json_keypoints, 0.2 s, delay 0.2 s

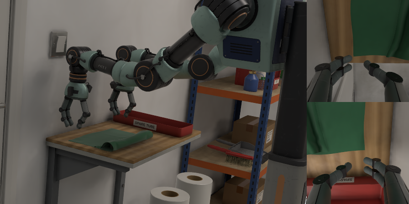R 618 -148 928, 0 0 -100, 100 1 0, 26, tips 0 -22 145, 12 21 147, -12 21 146. L 618 149 927, 0 0 -100, -100 -1 0, 26, tips 0 22 145, 12 -21 147, -12 -21 147. Base. Camera -463 1532 1355, 48 -86 -18, -86 -50 11
{"right": {"points": [617.9, -147.7, 1047.9, 595.4, -147.7, 927.8, 641.4, -147.5, 928.0], "thumb": [0.0, -22.3, 145.4], "index": [11.5, 20.7, 146.6], "middle": [-11.5, 20.8, 146.5]}, "left": {"points": [617.4, 148.7, 1047.5, 595.1, 148.5, 927.4, 640.8, 148.7, 927.6], "thumb": [0.0, 21.8, 145.3], "index": [11.5, -21.1, 146.7], "middle": [-11.5, -20.9, 146.9]}, "base": [0.0, 0.0, 0.000]}

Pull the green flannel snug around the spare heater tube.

{"right": {"points": [615.7, -103.1, 1019.6, 592.5, -100.0, 899.6, 639.0, -99.7, 899.6], "thumb": [0.0, -22.8, 145.7], "middle": [-11.5, 20.7, 146.4]}, "left": {"points": [612.1, 122.8, 1016.1, 589.2, 122.6, 896.1, 635.1, 122.8, 896.2], "index": [11.5, -21.1, 146.6], "middle": [-11.5, -20.8, 146.8]}}
